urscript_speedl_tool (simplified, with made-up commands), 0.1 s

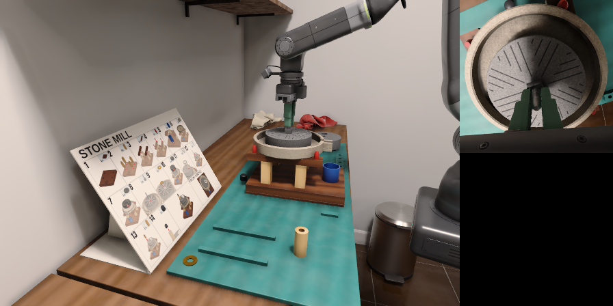R 180 234 893, 0 100 -1, 56 1 83, 11. Camera 1258, -1 35 94, 100 2 0

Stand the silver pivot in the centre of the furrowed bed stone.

speedl(in_tool([0.001, -0.001, 0.047, 0.00, 0.00, 0.00]), a=5)
rq_move(255)
